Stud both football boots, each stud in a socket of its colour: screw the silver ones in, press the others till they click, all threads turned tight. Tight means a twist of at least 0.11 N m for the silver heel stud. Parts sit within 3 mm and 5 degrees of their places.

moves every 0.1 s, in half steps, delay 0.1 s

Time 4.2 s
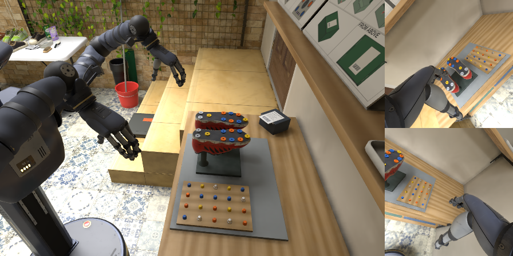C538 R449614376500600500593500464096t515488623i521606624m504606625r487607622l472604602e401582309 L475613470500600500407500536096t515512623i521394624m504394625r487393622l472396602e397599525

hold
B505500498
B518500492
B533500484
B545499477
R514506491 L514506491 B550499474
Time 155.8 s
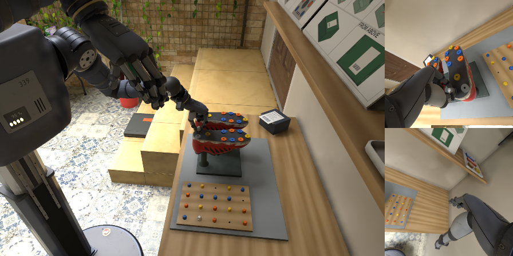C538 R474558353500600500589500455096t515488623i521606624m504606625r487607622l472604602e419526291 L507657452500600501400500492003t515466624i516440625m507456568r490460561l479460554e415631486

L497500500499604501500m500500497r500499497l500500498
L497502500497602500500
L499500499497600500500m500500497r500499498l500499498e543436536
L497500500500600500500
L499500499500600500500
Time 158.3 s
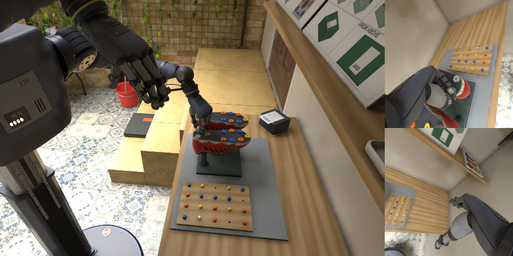C538 R474558353500600500589500455096t515488623i521606624m504606625r487607622l472604602e419526291 L507657452499600500428500569012t515472625i515434625m506457573r490459566l478461558e422605505

L500500500501404499500l501500501e468570455
L501500499500402500500
L501502499500398500500
L501502499501398501500
L500502497501398501500t500497500
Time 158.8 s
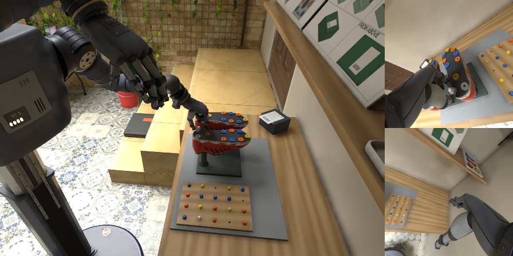C538 R474558353500600500589500455096t515488623i521606624m504606625r487607622l472604602e419526291 L507657452501600500401501484012t515472625i515434625m506457574r490460566l479461560e414625492

L500500497501408501500t500494500i500504500
L500502497501426501500t500494500
L500502497500454503500t500497500i500504500
L499502499500482503500t500500499i500505500
Lt501498499i500501500
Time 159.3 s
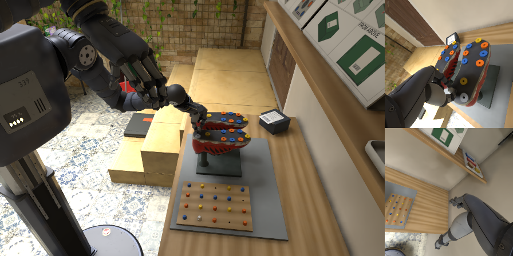C538 R474558352500600500589500455096t515488623i521606624m504606625r487607622l472604602e419526291 L507657452501600499432500427005t515467625i515438626m506457574r490460566l479461560e424639472

Lt501493498i501504498r500500499l500500499
Lt501488497i501508497m500500497r500500497l500500497
L499500499501504501500t501487496i502511496
L500498500500508500500m500500497r500500497l501500497
L500500500500526500500t500489497m500500497r500500497
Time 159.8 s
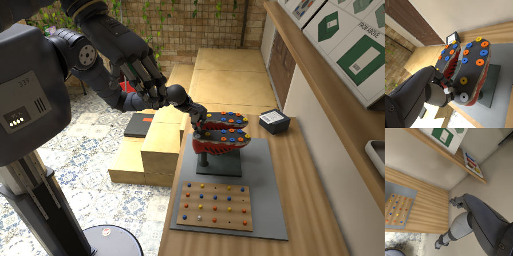C538 R474558353500600500589500455096t515488623i521606624m504606625r487607622l472604602e419526291 L507657452500600500431500428003t515465624i516439625m506456571r490460563l479461557e425639472

L500500500500548500500m500500497r500500497l501499498e474472550
L500500500500572500500m500500497r500500497l500500498
L500500500500590500500
L500500500500600500500i501510497m500500497r500499497l500500498
L500500500500602500500
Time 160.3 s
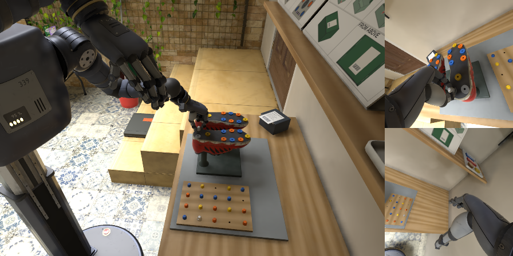C538 R474558353500600500589500455096t515488623i521606624m504606625r487607622l472604602e419526291 L507657452500600501402500481003t515465624i516439625m506456567r490460559l479461554e417630487

L499500499497600500500m500500497l500499498
L499500499497598500500
L500500500499596499500t502490497m500499498r499499499l500499499e532424545
L500500500500594500500
L499500499499596501500e560462510
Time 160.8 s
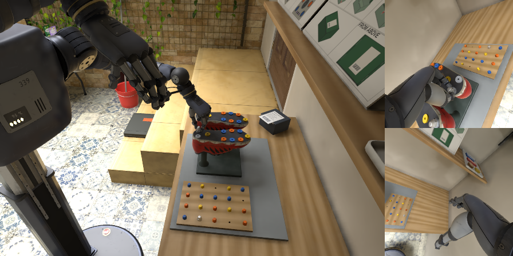C538 R474558353500600500589500455096t515488623i521606624m504606625r487607622l472604602e419526291 L507657452500600501426500567003t515465624i515439625m507456563r490459557l478459551e419607505

L499500499499598501500r500498499l500499499
L499500496497600500500
L499500496499598499500
L497500497500594500500
L497500497500590500500
